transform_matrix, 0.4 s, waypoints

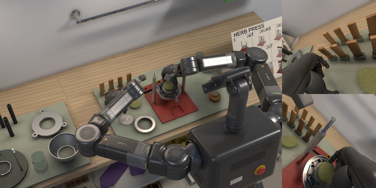R 519 0 109, 0 0 -100, 98 17 0, 36, tips 15 11 124, 15 80 125, 6 43 69, -10 41 61, -22 40 55. L 541 256 48, 0 0 -100, -83 -56 0, 43, tips 15 -7 124, 15 -87 126, 6 -44 74, -10 -40 66, -22 -39 60. Base. Camera -571 635 1434, 61 -28 -74, -42 -91 -1
right matrix: -0.175 0.985 0.004 0.519 0.985 0.175 -0.001 0.000 -0.001 0.003 -1.000 0.109; gripper: 0.036; thumb: 0.015 0.011 0.124; index: 0.015 0.080 0.125; middle: 0.006 0.043 0.069; ring: -0.010 0.041 0.061; little: -0.022 0.040 0.055
left matrix: 0.562 -0.827 0.005 0.541 -0.827 -0.562 0.000 0.256 0.002 -0.004 -1.000 0.048; gripper: 0.043; thumb: 0.015 -0.007 0.124; index: 0.015 -0.087 0.126; middle: 0.006 -0.044 0.074; ring: -0.010 -0.040 0.066; little: -0.022 -0.039 0.060
base: 0.000 0.000 0.000

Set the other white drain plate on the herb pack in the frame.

right matrix: -0.175 0.985 0.004 0.519 0.985 0.175 -0.001 0.000 -0.002 0.004 -1.000 0.111; gripper: 0.043; thumb: 0.015 0.007 0.124; index: 0.015 0.086 0.125; middle: 0.006 0.043 0.072; ring: -0.010 0.041 0.063; little: -0.022 0.040 0.057
left matrix: 0.067 -0.998 0.004 0.509 -0.998 -0.067 -0.001 0.243 0.001 -0.004 -1.000 0.056; thumb: 0.015 -0.008 0.124; index: 0.015 -0.086 0.126; middle: 0.006 -0.043 0.074; little: -0.021 -0.039 0.059
